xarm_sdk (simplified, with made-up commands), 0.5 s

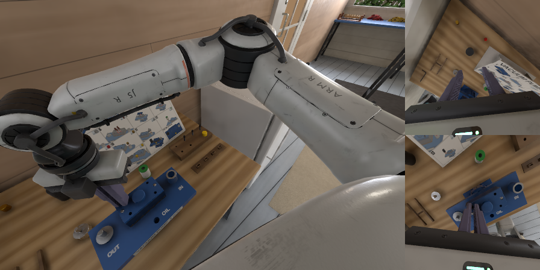R 355 93 934, -1 -1 -100, -30 -95 1, 7. L 539 282 1088, 0 0 -100, 91 -41 0, 54. Base. Camera 143 -34 1310, 63 -29 -72, -42 -91 0
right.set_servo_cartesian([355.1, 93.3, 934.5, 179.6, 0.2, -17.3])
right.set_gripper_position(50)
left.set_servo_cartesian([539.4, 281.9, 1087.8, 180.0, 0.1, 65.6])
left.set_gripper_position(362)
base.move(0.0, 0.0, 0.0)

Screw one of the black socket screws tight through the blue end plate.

right.set_servo_cartesian([356.1, 93.1, 934.4, 180.0, -0.4, -71.7])
right.set_gripper_position(0)
left.set_servo_cartesian([539.6, 282.1, 1087.4, 180.0, 0.1, 65.7])
base.move(-0.2, -0.1, 0.0)
